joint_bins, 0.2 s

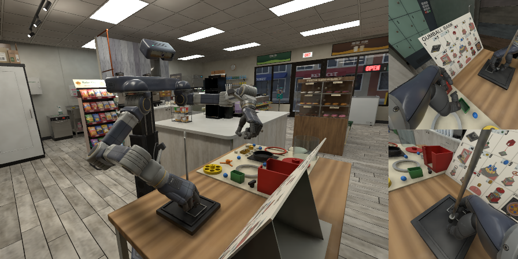R joints 81 53 -65 74 85 -78 -24, 470 -402 941, -11 40 -91, 97 23 -1, 22, tips 15 28 124, 24 66 125, 6 62 123, -10 40 66, -21 39 59. L joints 3 89 -79 51 100 -60 12, 583 -134 1104, -29 -30 -91, -76 65 3, 13, tips 17 -27 106, 18 -67 107, 6 -44 74, -10 -40 66, -21 -39 60. Torso joints 632. Base. Camera 770 -852 1314, -49 84 -22, 87 49 -4

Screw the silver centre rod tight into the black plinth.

84 158 129 62 161 85 43 63 128 128 128 128 128 128 129 129 129 128 128 128 128 128 128 128 128 128 129 128 128 128 35 128 128 128 128 128 128 128 128 128 128 128 128 128 128 128 128 128 128 128
